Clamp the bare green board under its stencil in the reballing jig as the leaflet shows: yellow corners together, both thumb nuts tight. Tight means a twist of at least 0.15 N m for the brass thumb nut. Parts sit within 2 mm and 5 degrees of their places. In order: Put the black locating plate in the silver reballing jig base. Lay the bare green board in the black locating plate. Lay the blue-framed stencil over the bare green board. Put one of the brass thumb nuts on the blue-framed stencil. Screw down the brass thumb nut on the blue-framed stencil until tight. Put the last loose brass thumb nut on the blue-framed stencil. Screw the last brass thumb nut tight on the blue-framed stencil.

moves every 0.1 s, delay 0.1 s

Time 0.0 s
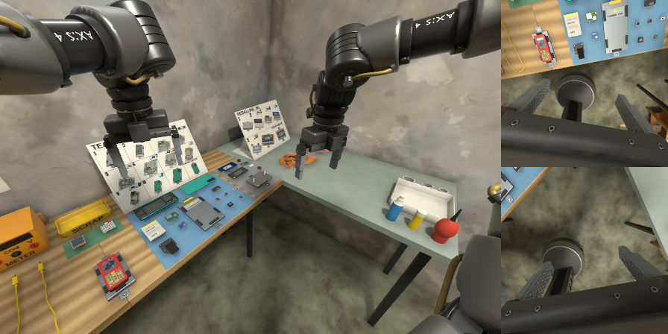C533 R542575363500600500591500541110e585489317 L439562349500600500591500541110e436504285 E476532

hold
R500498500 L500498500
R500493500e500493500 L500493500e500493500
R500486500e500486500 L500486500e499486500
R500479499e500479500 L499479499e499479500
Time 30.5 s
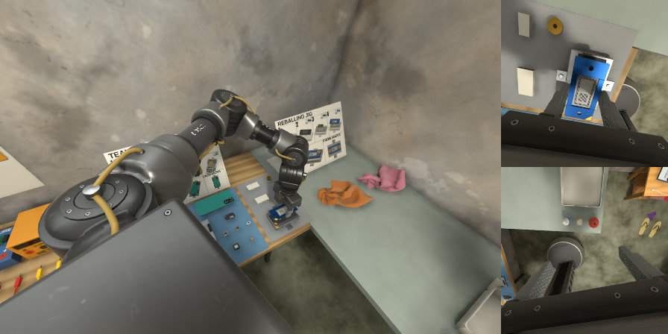C545 R637571234500600500569500428110e608485178 L530667360500600500547499412049e479566373 E546544

hold
hold
hold
L500501500501500501500
hold
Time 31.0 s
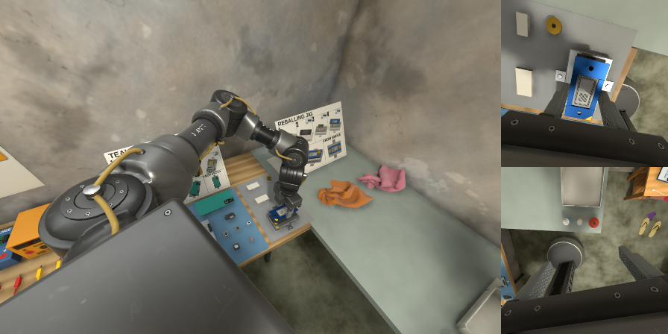C545 R637571234500600500569500428110e608485178 L530667360501600499547499412049e479567373 E546544

L500503500501501501500
L500504500
L500506499
L500506500
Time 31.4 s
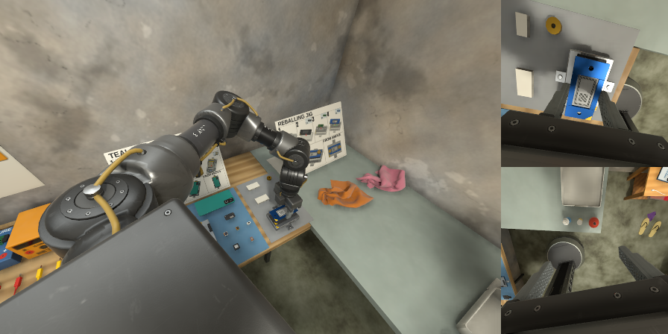C545 R637571234500600500569500428110e608485178 L530668360499600501546501411049e481568373 E546544

L500506500
L500505500
L500505500
L500505500
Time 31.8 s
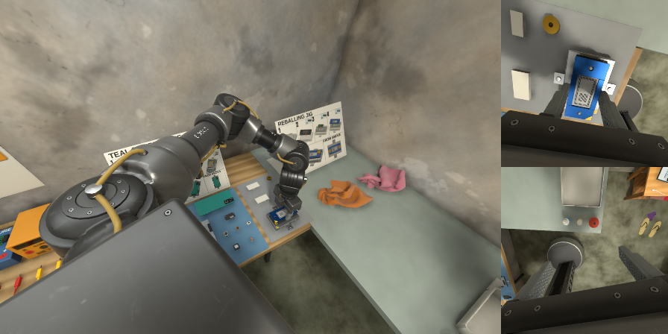C545 R637571234500600500569500428110e608485178 L531671360499600501546501411049e481569372 E546544

L500506500
L500506500
L499505500
hold
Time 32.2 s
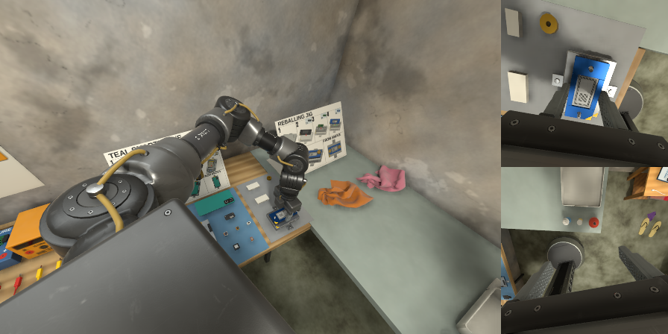C545 R637571234500600500569500428110e608485178 L531673360499600501546501411049e481571372 E546544

hold
L500501500500500500515
L500501500500500500512
hold
hold
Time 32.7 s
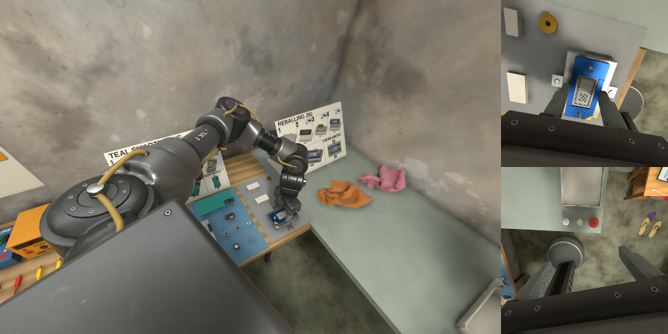C545 R637571234500600500569500428110e608485178 L531673360499600501546501411054e481571372 E546544

L500500500
hold
L499494500
L499485502
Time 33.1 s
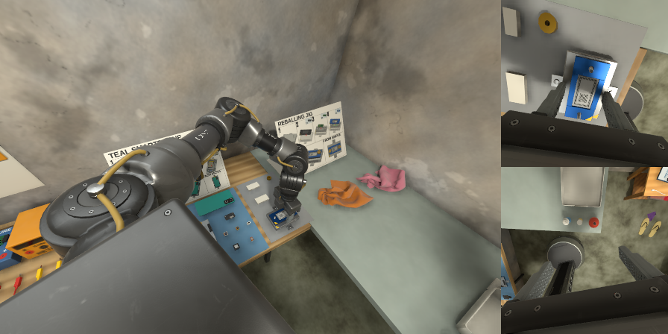C545 R637571234500600500569500428110e608485178 L530674360499600501546501411061e481571372 E546544

L498481512500499500500
L495483528500498500500
L492489542500497500500
L489495551500496500500e487491504
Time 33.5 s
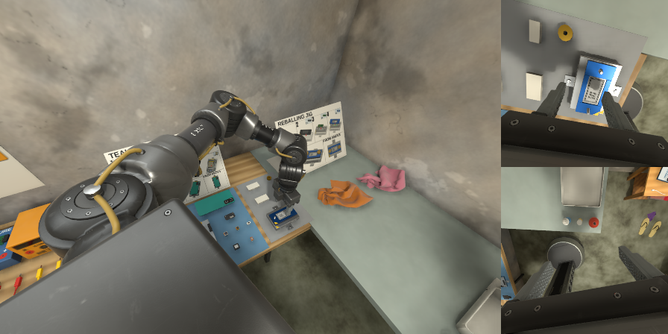C545 R637571234500600500569500428110e608485178 L529667367499600501547501412061e479567374 E546544

L489499553500496500500e491494502
L489499556500495500500e495497501
L490500553500495500500
L490500554500495499500
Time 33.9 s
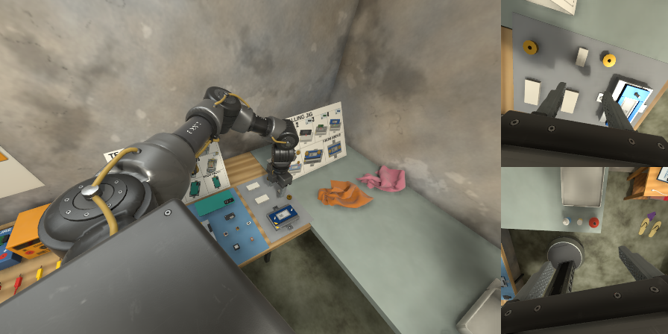C545 R637571234500600500569500428110e609485177 L525666388499600500553500415061e475565374 E546544

L490500552500496499500
L490502549501496500500
L492504540501497500500
L495507528501498500500
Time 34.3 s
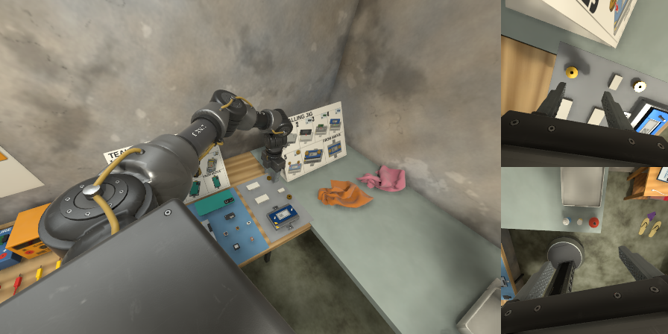C545 R637570234500600500569500428110e608485177 L521667408500600500558500418061e479567373 E546544

L497507515
hold
L500501501
hold
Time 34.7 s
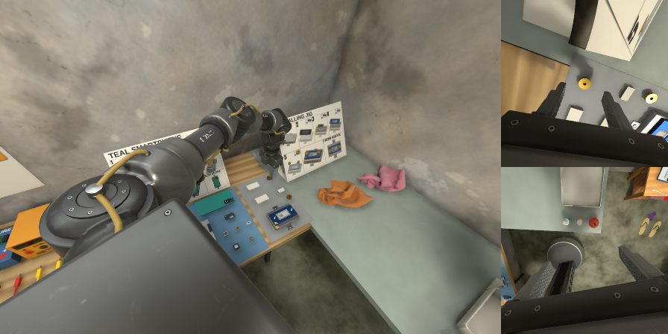C545 R637571234500600500569500428110e608485178 L520669414500600500559500419061e484571371 E546544

hold
L500506500500495500474
L500513501500490500500
L500519500500486500500
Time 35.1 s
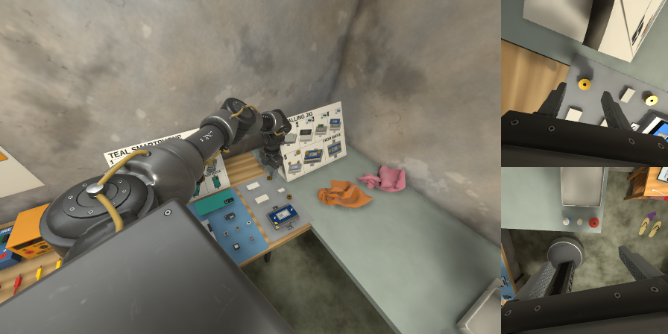C545 R637571234500600500569500428110e608485178 L520670414500600500562500422052e485572371 E546544

L501519500500486500500
L500518500500490500500
L501514500
L500508501
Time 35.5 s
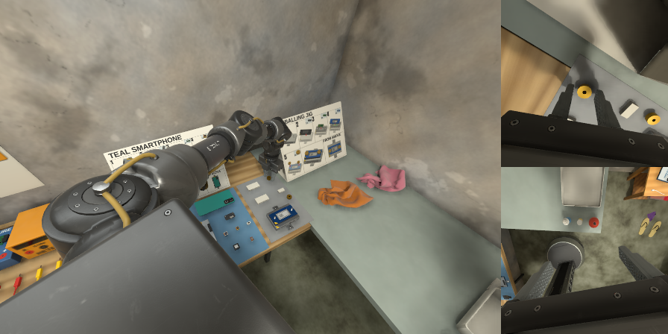C545 R637571234500600500569500428110e608485177 L520677414500600500574500432035e489579367 E546544

hold
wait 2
L500499500500500500480
hold
hold
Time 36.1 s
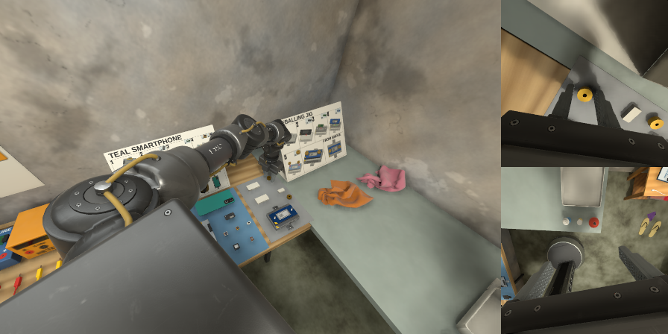C545 R637571234500600500569500428110e608485178 L520679414500600500574500432035e491581366 E546544

hold
hold
hold
L500494500500500500492
L500484499
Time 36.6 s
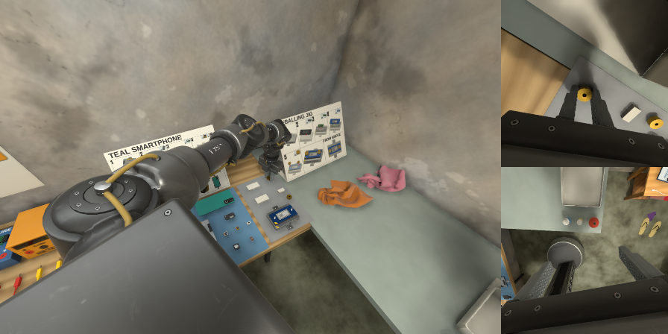C545 R637571234500600500569500428110e608485178 L520679414500600500574500432022e491581366 E546544

L500474491500499500500
L500468477
L500471462e457471519
L500482449
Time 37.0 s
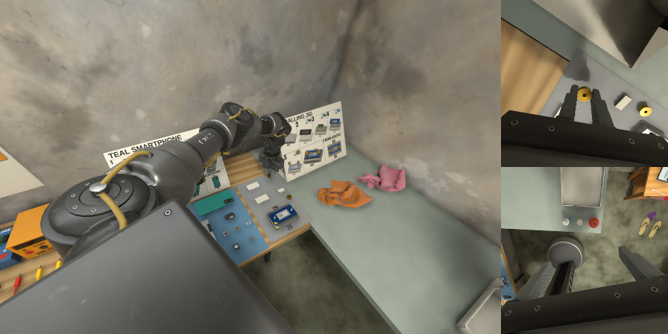C545 R637571234500600500569500428110e608485177 L520670410500600501574501433022e481573371 E546544

L501495440
L502500438
L501501438
L501501438499499500500
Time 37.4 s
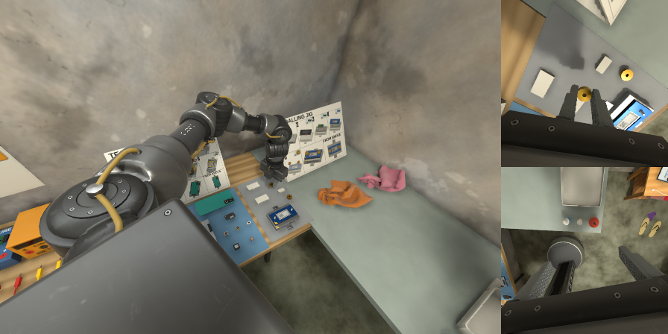C545 R637571234500600500569500428110e608485178 L521666389500600501574501433022e469569375 E546544

L501501439e501505499
L501501441e507505498
L500501450e509505498
L500502463
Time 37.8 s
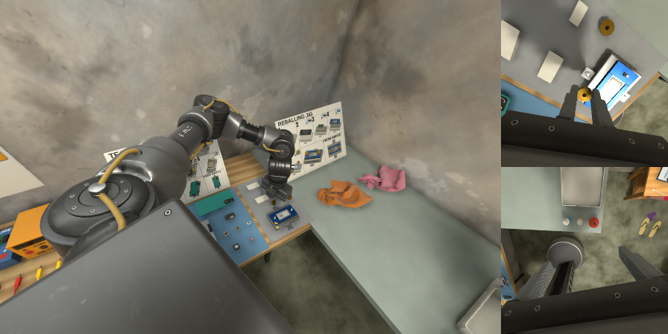C545 R637571234500600500569500428110e609485178 L522666365500600501575500433022e468571375 E546544

L501503478
L500503491
L499503497
hold
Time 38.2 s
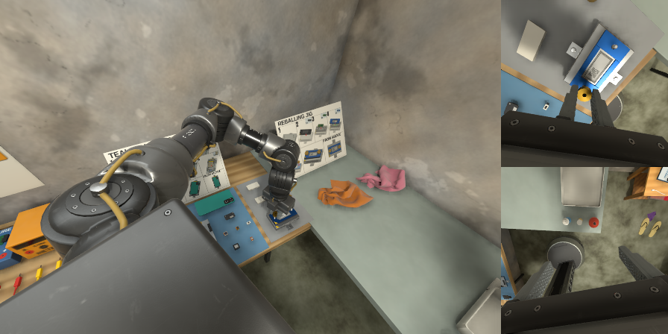C545 R637570234500600500569500428110e608485178 L521667355500600500575500433022e470573374 E546544

L500500500
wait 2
L500501500
L500502501499500500500
L500503501
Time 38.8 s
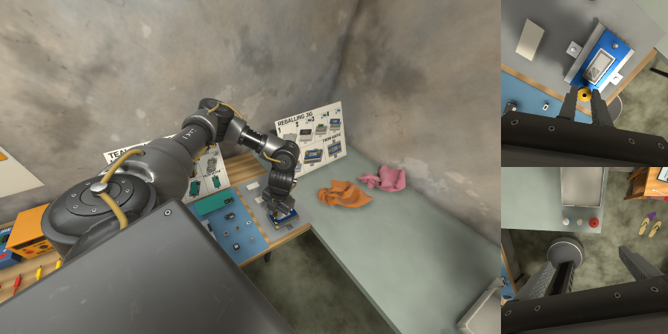C545 R637570234500600500569500428110e608485178 L521667355500600500575500433022e470573374 E546544

L500504500
L500505500
L500505500
L500505500
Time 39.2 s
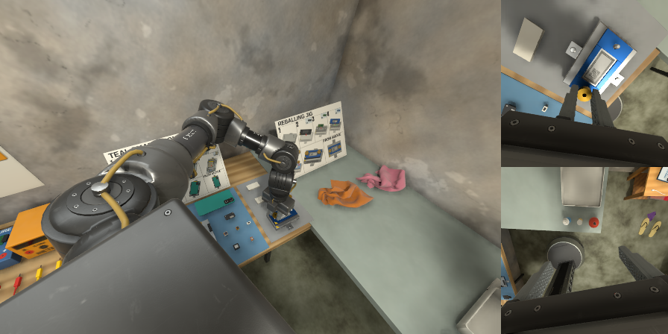C545 R637570234500600500569500428110e608485178 L521669355500600499575500433022e470574374 E546544

L500505500
L500504500
hold
hold
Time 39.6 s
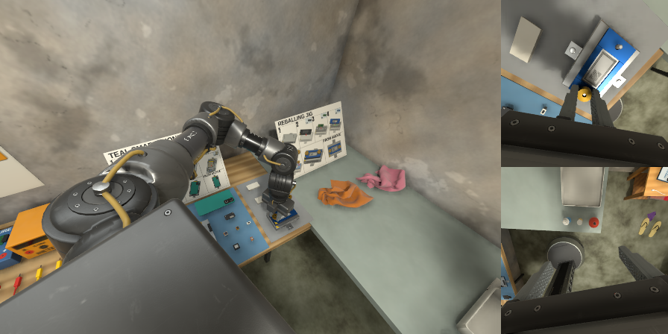C545 R637570234500600500569500428110e608485178 L521671355500600499575500434022e470575374 E546544

hold
L500502500500524500500
L500502500500549500500e503493501
L500501500500564500500
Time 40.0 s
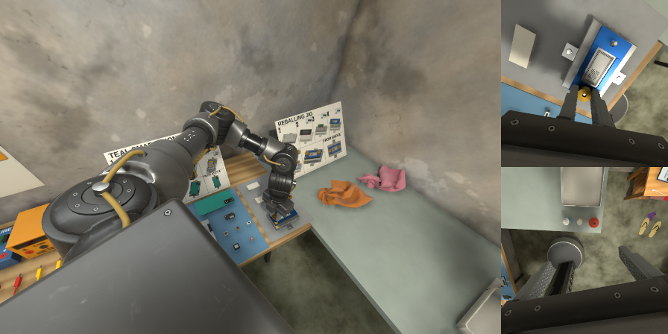C545 R637570234500600500569500428110e608485178 L522671355500600500560500420022e471575374 E546544

L500501500500566500500
L500501500500565500500e505490501
L500501500500565499500
L500501501500565499500
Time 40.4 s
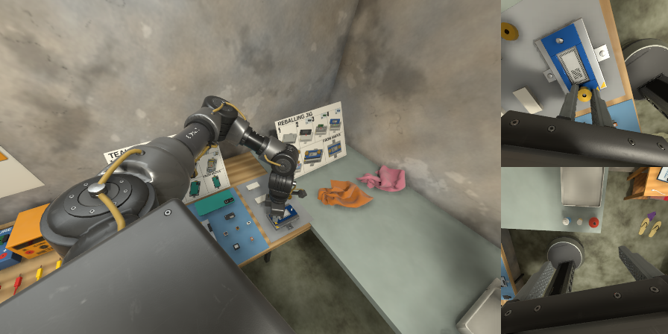C545 R637571234500600500569500428110e608485178 L522671355500600499474499403022e473571374 E546544

L500501501500564500500e506492500
L500501501501565500500
L500501501501565500500e508488500
L500501501500565500500
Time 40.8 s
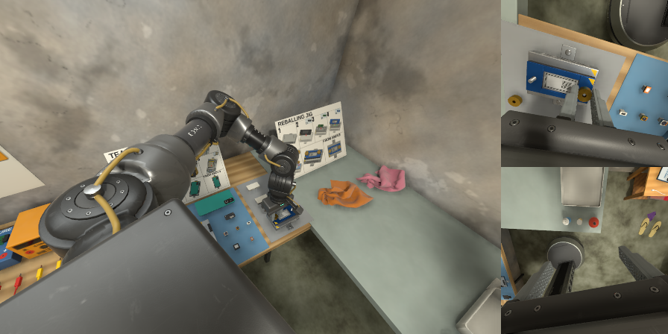C545 R637571234500600500569500428110e608485178 L521671355500600499408500460022e475568374 E546544

L501501501500565499500
L501501501500565499500
L501501501500564499500e502496500
L501501501500565499500
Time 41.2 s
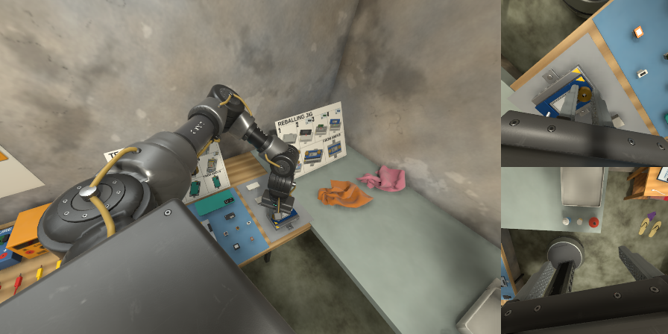C545 R637571234500600500569500428110e609485178 L521671355500600499411500547022e477564374 E546544

L501501501500565499500e500500500
L501501501500565499500e499502500
L502501501500565499500
L502501501500564499500e499502500
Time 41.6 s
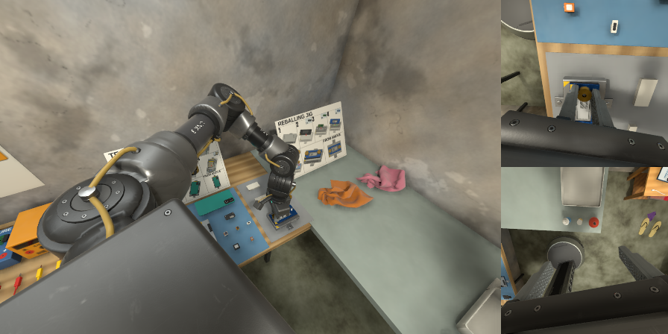C545 R637570234500600500569500428110e608485178 L521671355500600499482500598022e477563374 E546544

L502500500500564499500
L502500500500564499500e498504500
L502500500500565499500
L502500500500564499500
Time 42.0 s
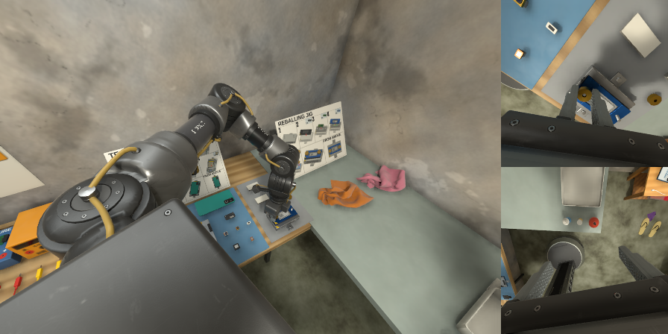C545 R637570234500600500569500428110e608485178 L521671355499600500565500576022e478563374 E546544

L501500500500561499500
L501500500500540500500
hold
L501500500500503500500
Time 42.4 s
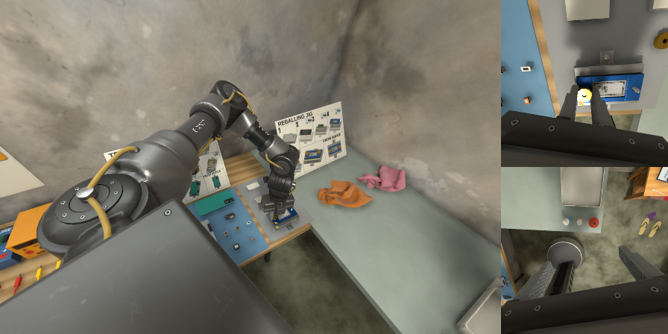C545 R637571234500600500569500428110e608485178 L521671355500600500598500518022e479561374 E546544

hold
hold
L501500500500492500514
L501500500500481500509
